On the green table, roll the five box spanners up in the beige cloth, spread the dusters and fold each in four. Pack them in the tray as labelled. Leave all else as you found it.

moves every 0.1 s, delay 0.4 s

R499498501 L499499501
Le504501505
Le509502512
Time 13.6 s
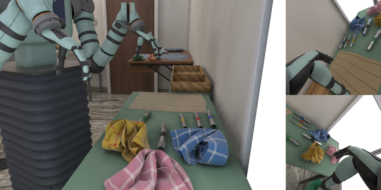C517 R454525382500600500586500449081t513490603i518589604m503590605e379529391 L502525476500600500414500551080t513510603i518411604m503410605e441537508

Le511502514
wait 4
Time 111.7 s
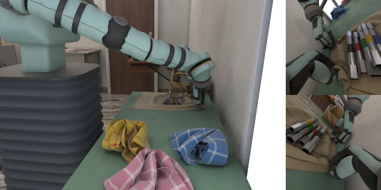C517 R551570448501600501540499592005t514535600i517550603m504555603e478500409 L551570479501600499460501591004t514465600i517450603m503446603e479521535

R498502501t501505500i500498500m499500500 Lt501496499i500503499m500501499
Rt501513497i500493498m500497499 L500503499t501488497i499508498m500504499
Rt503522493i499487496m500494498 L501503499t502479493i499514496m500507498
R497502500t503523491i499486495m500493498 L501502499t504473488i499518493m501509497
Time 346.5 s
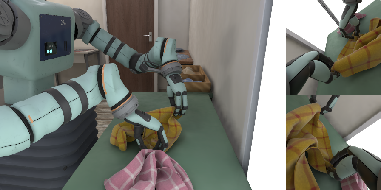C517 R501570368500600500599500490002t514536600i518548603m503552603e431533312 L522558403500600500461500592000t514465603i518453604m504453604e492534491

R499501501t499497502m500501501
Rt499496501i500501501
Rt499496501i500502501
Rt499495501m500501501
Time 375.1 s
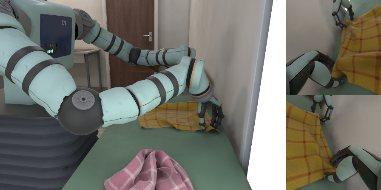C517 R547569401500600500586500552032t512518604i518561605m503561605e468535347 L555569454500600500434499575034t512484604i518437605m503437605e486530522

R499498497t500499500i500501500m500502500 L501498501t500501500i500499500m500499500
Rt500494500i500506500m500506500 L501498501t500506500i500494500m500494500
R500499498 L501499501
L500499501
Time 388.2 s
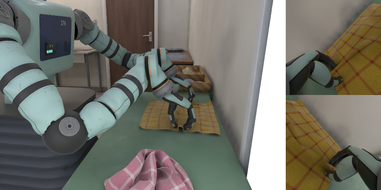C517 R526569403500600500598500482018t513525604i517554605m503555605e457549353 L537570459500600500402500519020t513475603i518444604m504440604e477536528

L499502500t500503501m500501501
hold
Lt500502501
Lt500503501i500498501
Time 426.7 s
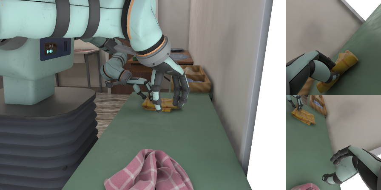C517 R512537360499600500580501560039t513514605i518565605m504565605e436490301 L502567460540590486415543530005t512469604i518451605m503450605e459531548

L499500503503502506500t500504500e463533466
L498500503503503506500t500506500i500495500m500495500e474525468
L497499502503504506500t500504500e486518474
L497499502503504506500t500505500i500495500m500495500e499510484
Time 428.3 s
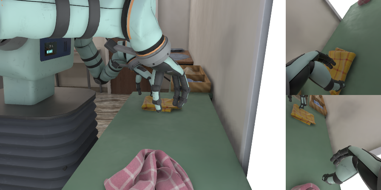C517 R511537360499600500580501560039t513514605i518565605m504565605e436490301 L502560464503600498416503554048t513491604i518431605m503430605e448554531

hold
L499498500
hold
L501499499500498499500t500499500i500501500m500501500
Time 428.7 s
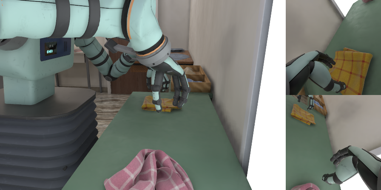C517 R512537360499600500580501560039t513514605i518565605m504565605e436490301 L513556466499600500416499555052t512493604i518428605m503428605e457550530

L505499492501491499500
L508498486503486499500t500498500
L509497484504484499500i500501500m500501500
L509497484503483499500m501500500
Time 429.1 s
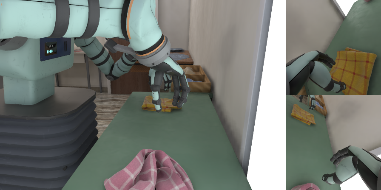C517 R511537360499600500580501560039t513514605i518565605m504565605e436490301 L514556466500600500416500554052t512493604i518428605m503428605e457550529

L509497484503484498500t500494500i500504500m500502500
L508497484503484498500t500497500i500503500m500503500
L509497485503484498500t500496500m500501500
L509498486503484499500t500501500m500502500
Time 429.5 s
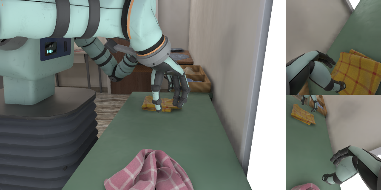C517 R511537360499600500580501560039t513514605i518565605m504565605e436490301 L518555459500600505405499532050t513492604i518429605m503429605e466551520

L506500488504484499500t500501500
L503502491505485499500
L502503492505486500500
L503503492505485500500
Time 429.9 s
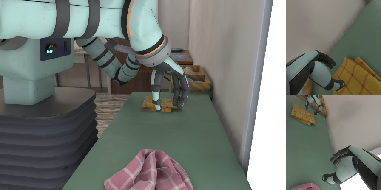C517 R511537360499600500580501560039t513514605i518565605m504565605e436490301 L522555452501600510400500507044t513488604i518432605m504431605e471553504

L503503493505485500500
L503504493504486500500
L503504493504485499500
L503503493505485500500
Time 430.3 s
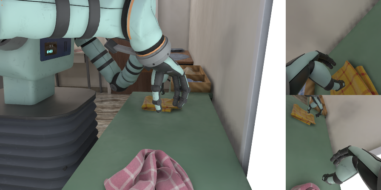C517 R511537360499600500580501560039t513514605i518565605m504565605e436490301 L524556449498599516401500487044t513489604i518432605m503432605e468556487

L503503492505486500500
L502505493504487500500
L501508497503492500500
L500510500502497500500
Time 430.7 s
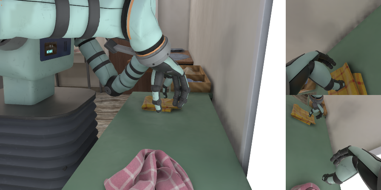C517 R511537360499600500580501560039t513514605i518565605m504565605e436490301 L526559445492597523408502462044t513489604i518432605m503432605e465556472

L499511502502498501500
L499509502502498501500
L499504501
hold
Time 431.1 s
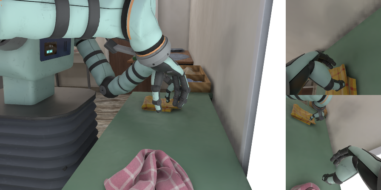C517 R511537360499600500580501560039t513514605i518565605m504565605e436490301 L527562443489596526413503450044t513489604i518432605m503432605e464555466

hold
hold
L500502501
L500506501e505500507
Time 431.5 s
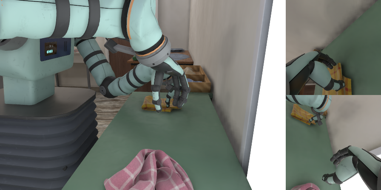C517 R511537360499600500580501560039t513514605i518565605m504565605e436490301 L527565443487595528414504449044t513489604i518432605m503432605e464555467

L500507501e506500509
L500505502e505500507
L500502502
L499500501
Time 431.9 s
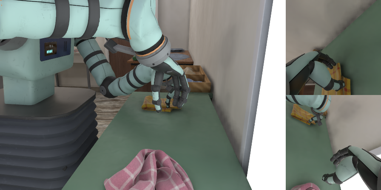C517 R511537360499600500580501560039t513514605i518565605m504565605e436490301 L527567443487595528414504449044t513489604i518432605m503432605e464555468

hold
hold
hold
hold
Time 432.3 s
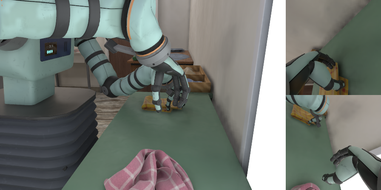C517 R511537360499600500580501560039t513514605i518565605m504565605e436490301 L527569443487595528414504449044t513489604i518432605m503432605e465555470

L499500501
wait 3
Lt500498500i500502500m500502500
L499500502t501493500i500505500
Lt501485498i500510499m500505499
Lt502480496i500512498m500506498
Lt502485497i500510498m500506499
L500499501t501495500i500504500m500505500
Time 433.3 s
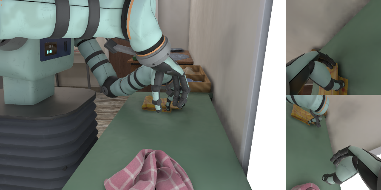C517 R511537360499600500580501560039t513514605i518565605m504565605e436490301 L527569443487595528414504449041t512487604i518434605m503434605e465555470

L500499501t500502502
Lt499504502i500499501m500502501
L499500502
Lt500503501m500502501
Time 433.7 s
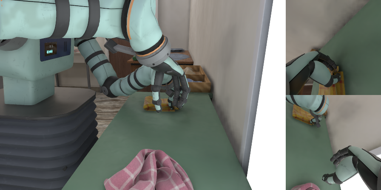C517 R511537360499600500580501560039t513514605i518565605m504565605e436490301 L527569443487595528414504449014t514471602i518446604m504442604e465555470

Lt500503501i500499501
Lt500504501
hold
L499500501t500505501i500497501m500499500
Lt500507501i500494501m500496500
Lt500509501i500493501m500495500
Lt500508501i500493500m500496500
Lt501508501i500494500
Li500495500
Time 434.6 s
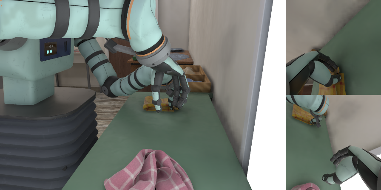C517 R511537360499600500580501560039t513514605i518565605m504565605e436490301 L527569443487595528414504449019t512475604i518445605m504442605e465555470

Lt502506501
Lt502502501i500501501m500502500
L499500501t502495500i500502500
Lt502489498i500506499m500503499
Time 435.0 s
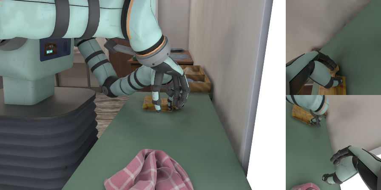C517 R511537360499600500580501560039t513514605i518565605m504565605e436490301 L527569443487595528414504449030t511481604i517438605m503438605e465555470

Lt502484496i500510498m500505498
Lt502486496
L500500502t501490497i500507498m500504499
Lt501497500i500502500m500502500
Lt500503502i500499501m500501501
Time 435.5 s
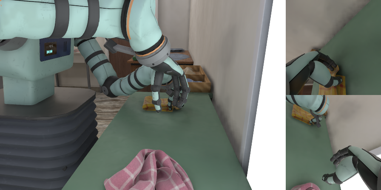C517 R511537360499600500580501560039t513514605i518565605m504565605e436490301 L527569443487595528414504449018t512473603i517443604m504442604e465555470

L499500501t500505502
hold
Lt500504502i500498501
L499501502t500504502
Li500497501
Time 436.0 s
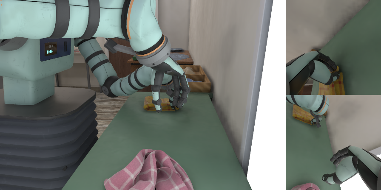C517 R511537360499600500580501560039t513514605i518565605m504565605e436490301 L527569444488595528414504449010t513469603i517447604m504446604e466555471

Lt500505501
L499501502i501498501m500500501
Lt500506501i501499501
L500500501t500506501
Lt500506501
L499501501t500505501i500498501
hold
Lt501504501
Li500497501
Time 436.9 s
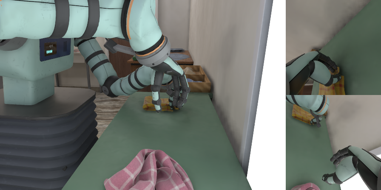C517 R511537360499600500580501560039t513514605i518565605m504565605e436490301 L528569444487595528414504449015t512474604i518447605m504445605e466555471

L499501502499500501500
L500500502497500505500
L501500502495500509500
L500500502496500507500t501501501i501497501
Lt500498500
hold
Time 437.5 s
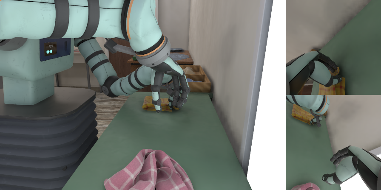C517 R511537360499600500580501560039t513514605i518565605m504565605e436490301 L528569444484595526414500449018t512477604i517447605m504445605e466555470

Li501496501
Lt500497500i501500500m500502500
Lt500496499i500502499
Lt500492498i500506499m500503499
L499500501t500490497i499507498m500503498
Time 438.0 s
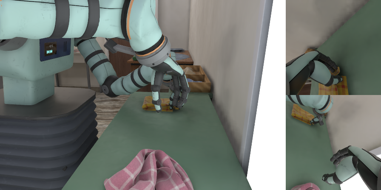C517 R511537360499600500580501560039t513514605i518565605m504565605e436490301 L528569444479595523414493449017t513476605i518447606m504446605e466554468

L499500501m500502499
Lm500502500
Lm500501500
L499500501i500502500
Lm500501500
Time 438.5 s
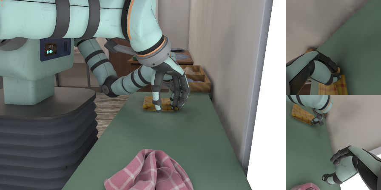C517 R511537360499600500580501560039t513514605i518565605m504565605e436490301 L528569444479595523414493449004t513468603i517452604m504449604e466554468

Lt501497500
Lt501497499i500502499
Lt501496499i500503499m500501500
L499499501
hold
hold
Lt501496499m500501500
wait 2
L498496502498501499500
L497493502497502497500i500504499m500501499
L497491502497503496500t501496499
L497490502497503496500
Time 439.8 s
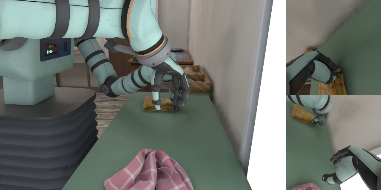C517 R511537360499600500580501560039t513514605i518565605m504565605e436490301 L528569444479595523414493449001t513466603i517454604m504452605e466554468

L497491502497502497500m500501500e502501509
L497492502497502497500
L498494501498502498500
hold
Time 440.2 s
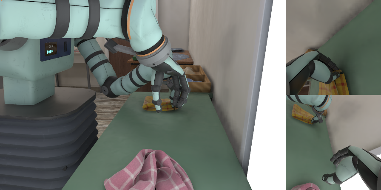C517 R511537360499600500580501560039t513514605i518565605m504565605e436490301 L527567444484597520412495452000t513466603i517454604m504452604e465556470

hold
hold
hold
hold
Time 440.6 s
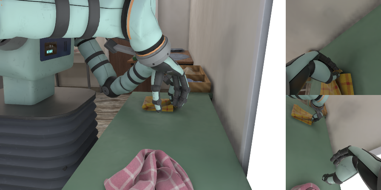C517 R511537360499600500580501560039t513514605i518565605m504565605e436490301 L527564444488598517411497455000t513466603i517454604m504452604e465556473

L496493501497503500500i500504499
L493487500494507499500
L492486500494509499500
L492486500494509500500t501495499m500501500
L492486500494508500500
L492487499494508499500t501494498i500504499m500502500
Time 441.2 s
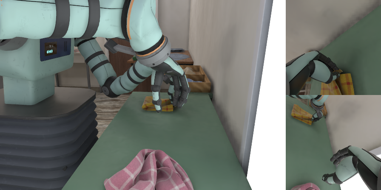C517 R511537360499600500580501560039t513514605i518565605m504565605e436490301 L526562444488598514409495458000t513466603i518454604m504452604e464557473

L491490499495509500500i500505499
L489493500497509501500
L488495500497508501500t500493498i499505498m500502499
L487495499497508501500i499505498
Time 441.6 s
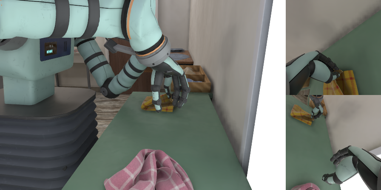C517 R511537360499600500580501560039t513514605i518565605m504565605e436490301 L522556443491599505404493473000t513466603i518454605m504453605e462558474

L487496499497509501500m500502499
L489496499497508501500
L493497500498505501500i500506498
hold
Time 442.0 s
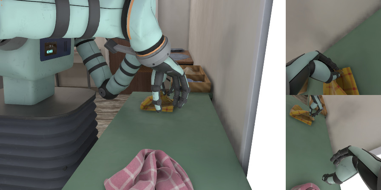C517 R511537360499600500580501560039t513514605i518565605m504565605e436490301 L517554442491600501401491487000t513466604i518454605m503453605e459560474

hold
hold
Lm500503499
L500499503500498500500
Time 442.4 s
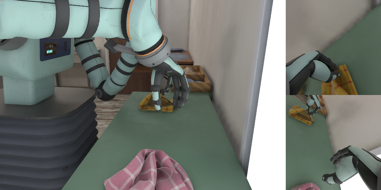C517 R511537360499600500580501560039t513514605i518565605m504565605e436490301 L514553442490599499401490495000t513466604i518454605m503453605e457560474

L503501506502496500500
L505503508503494499500
L506504509503493498500
L506505509503493499500
L506504509503492499500
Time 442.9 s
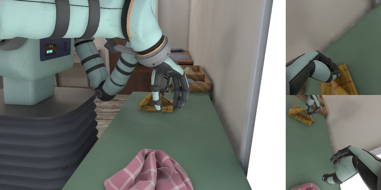C517 R511537360499600500580501560039t513514605i518565605m504565605e436490301 L515553442489599500401489493000t513466604i518455605m503454605e457560474

L505504507503493498500
L505506503503494499500
L505507500503494499500
L504508499503494499500
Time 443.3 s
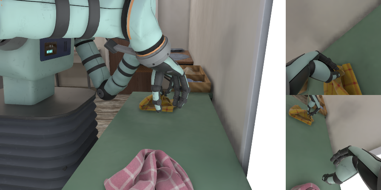C517 R511537360499600500580501560039t513514605i518565605m504565605e436490301 L518556446491599504402491482000t513466604i518455605m503454605e458560477

L504508499504494499500
L505507499503494499500
L504505499502496500500
L501502500501498500500
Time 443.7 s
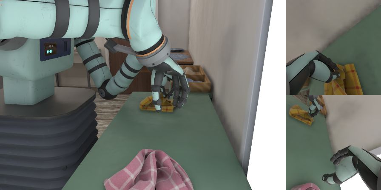C517 R511537360499600500580501560039t513514605i518565605m504565605e436490301 L521560447492599508405495470000t513466604i518455605m503454605e460560478

hold
hold
hold
hold
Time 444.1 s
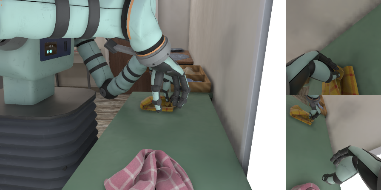C517 R511537360499600500580501560039t513514605i518565605m504565605e436490301 L522563446491599512407496464000t513466604i518455605m503454605e461559477

L499499498499501499500
L499499494498503498500
L499499493497503498500
L499498493497503498500
L499498493498503497500
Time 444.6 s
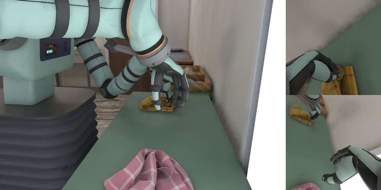C517 R511537360499600500580501560039t513514605i518565605m504565605e436490301 L522563446492599512407496464000t513466604i518455605m503454605e461559478

L499499493498503497500
L499499496498502499500
hold
L499498501
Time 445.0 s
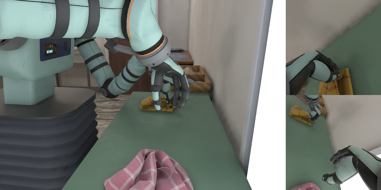C517 R511537360499600500580501560039t513514605i518565605m504565605e436490301 L522563442496600508405499469000t513466604i518455605m503454605e463559480

hold
Li499506498
L500499501499501499500t500495498i499504498m500501499
L501500502t500501500i499499500m500499500
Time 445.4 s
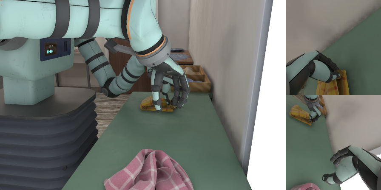C517 R511537360499600500580501560039t513514605i518565605m504565605e436490301 L522563440497600507404499471000t513466604i518455605m503454605e463559481

L502500502498501499500t500506500i500495500m500496500e507497511
L502500501498502499500t500505501m500497501
L501500501t500508500i500493500m500494500
L501500502498501500500t500504500i500496500m500497500
L502499502498502499500t500506500i500494500m500494500
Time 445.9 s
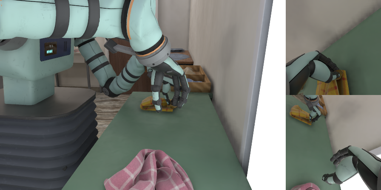C517 R511537360499600500580501560039t513514605i518565605m504565605e436490301 L523563441498600506404500472001t513467604i517454605m503453605e464558484

L503498502499502499500t500503500i500497500m500497500
L503498502498501500500t500506500i500495500m500494500
L503498502498501500500t500503500i500498500m500497500
L503498502498502499500t500506500i500494500m500494500
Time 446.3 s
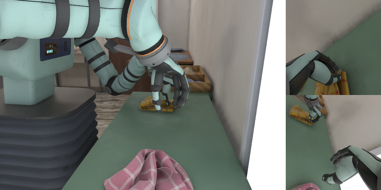C517 R511537360499600500580501560039t513514605i518565605m504565605e436490301 L524564441499600503403500474014t513474604i518447605m503448605e466558488

L503497503499502499500t500503500i500497500m500498500
L502491503500504498500t500504500i500496500m500497500
L502485503500506496500m500498500
L502483503500506496500
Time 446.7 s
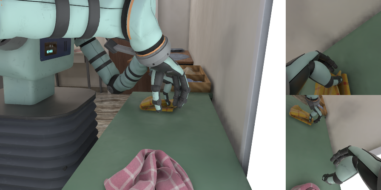C517 R511537360499600500580501560039t513514605i518565605m504565605e436490301 L526564441500600501403501477026t512480604i518442605m503441605e468557490

L502484504501507496500
L504490509501508495500e511490525
L507498513500509495500
L509502516499509496500
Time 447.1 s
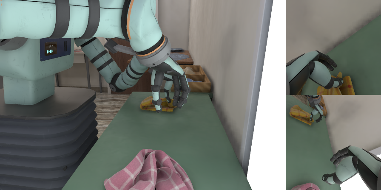C517 R511537360499600500580501560039t513514605i518565605m504565605e436490301 L527559442505600500401505484033t512483604i518438605m503438605e470555493

L509502516499509496500
L509502516499509495500
L509502516500509495500
L509502515500509496500
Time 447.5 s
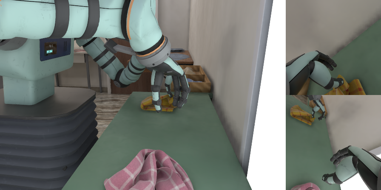C517 R511537360499600500580501560039t513514605i518565605m504565605e436490301 L531557447512599500401512498033t512484604i518438605m503438605e474551506

L508502514500508496500
L504500509499505497500
L501499504
L499499501500500500500
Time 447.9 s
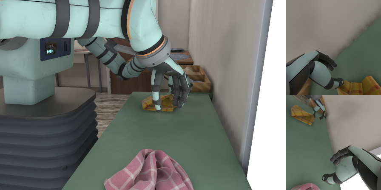C517 R511537360499600500580501560039t513514605i518565605m504565605e436490301 L535559452518598498402518510033t512484604i518438605m503438605e473545520

hold
L499498500
hold
hold
